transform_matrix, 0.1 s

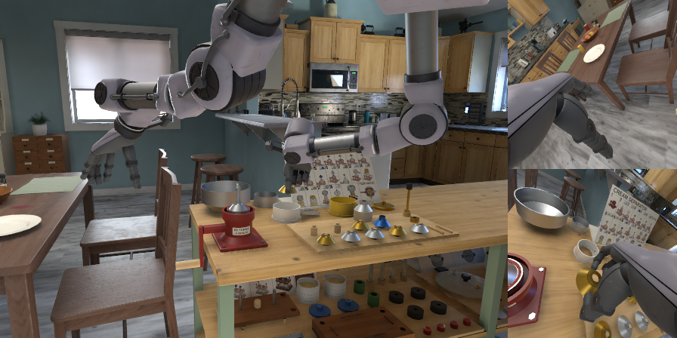R 364 -443 959, 11 4 -99, 25 -97 -1, 29, tips 15 16 109, 24 76 110, 5 44 67, -12 41 60, -27 39 54. L 641 -27 1046, 0 0 -100, -100 0 0, 96, tips 15 12 123, 26 -105 124, 5 -106 125, -16 -106 122, -40 -102 103. Base. Camera -33 564 1241, 45 -87 -19, -89 -46 0
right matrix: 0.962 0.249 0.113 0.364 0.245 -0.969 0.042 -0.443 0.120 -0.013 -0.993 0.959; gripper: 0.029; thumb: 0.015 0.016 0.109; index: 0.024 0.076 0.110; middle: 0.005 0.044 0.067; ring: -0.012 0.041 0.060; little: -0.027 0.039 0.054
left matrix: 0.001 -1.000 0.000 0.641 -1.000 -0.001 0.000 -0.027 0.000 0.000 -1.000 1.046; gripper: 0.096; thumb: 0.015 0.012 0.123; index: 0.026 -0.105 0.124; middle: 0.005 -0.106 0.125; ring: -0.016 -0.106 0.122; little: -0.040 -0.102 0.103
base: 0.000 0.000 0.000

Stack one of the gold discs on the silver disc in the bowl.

right matrix: 0.959 0.248 0.137 0.408 0.243 -0.968 0.055 -0.414 0.146 -0.020 -0.989 0.989; gripper: 0.014; thumb: 0.015 0.019 0.109; index: 0.024 0.073 0.110; ring: -0.011 0.041 0.061; little: -0.027 0.039 0.055
